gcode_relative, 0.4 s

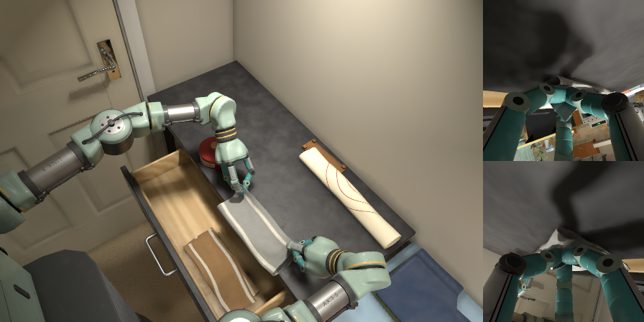R 666 -128 871, -9 68 -73, -99 -15 -1, 0, tips 0 -8 145, 6 1 144, -7 5 145. L 649 97 868, -12 -66 -74, 99 -15 -3, 0, tips 0 8 144, 7 0 143, -7 -4 145. Base. Camera 336 -356 1732, 34 50 -80, 84 -55 2

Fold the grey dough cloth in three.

T1 G91 G1 X-0.5 Y-0.5 Z-1.5 A0.0 B0.0 C0.0 S5.2
T1 M100 (thumb) 0.0 -2.3 2.7
T1 M100 (index) 3.8 2.1 3.9
T1 M100 (middle) -3.5 1.4 3.5
T2 G91 G1 X0.0 Y0.0 Z0.0 A0.0 B0.0 C0.0 S4.6
T2 M100 (thumb) 0.0 2.4 2.3
T2 M100 (index) 2.9 -1.9 3.6
T2 M100 (middle) -2.4 -1.3 2.1
